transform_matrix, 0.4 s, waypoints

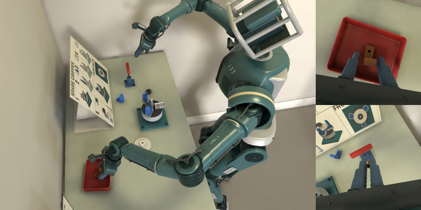R 564 -174 1060, 51 5 -86, 11 -99 1, 9. L 593 412 896, 44 14 -89, 32 -95 0, 38. Base. Camera 249 908 2006, 12 -63 -77, -98 -18 -1
right matrix: 0.852 0.108 0.512 0.564 0.096 -0.994 0.051 -0.174 0.514 0.006 -0.858 1.060; gripper: 0.009
left matrix: 0.839 0.319 0.441 0.593 0.285 -0.948 0.144 0.412 0.464 0.005 -0.886 0.896; gripper: 0.038
base: 0.000 0.000 0.000

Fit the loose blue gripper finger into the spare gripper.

right matrix: 0.852 0.108 0.512 0.564 0.096 -0.994 0.051 -0.174 0.515 0.006 -0.857 1.060; gripper: 0.000
left matrix: 0.836 0.314 0.450 0.593 0.278 -0.949 0.146 0.411 0.474 0.003 -0.881 0.943
